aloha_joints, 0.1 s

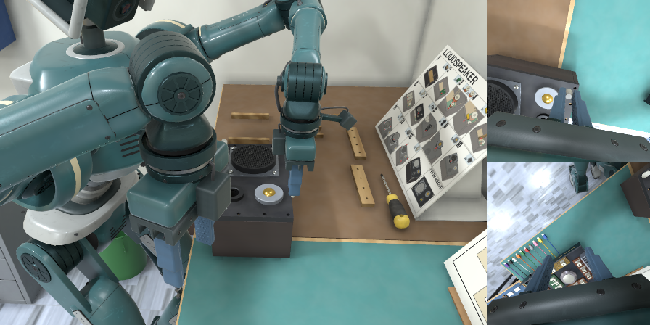R joints 143 60 -114 103 -60 106 45, 382 -312 309, 0 1 -100, 5 100 1, 56. L joints 116 18 -105 99 -66 81 96, 412 23 171, -1 0 -100, 34 -94 0, 13. Torso joints 320. Base. Camera 559 -591 656, -31 76 -57, 93 38 0
[2.024, 0.316, -1.831, 1.730, -1.151, 1.406, 1.667, 0.11, 2.495, 1.055, -1.997, 1.805, -1.048, 1.854, 0.781, 0.51, 0.320, 0.000, 0.000, 0.000]

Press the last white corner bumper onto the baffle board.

[2.000, 0.273, -1.835, 1.713, -1.168, 1.374, 1.700, 0.00, 2.494, 1.054, -1.996, 1.804, -1.047, 1.854, 0.782, 0.51, 0.320, 0.000, 0.000, 0.000]
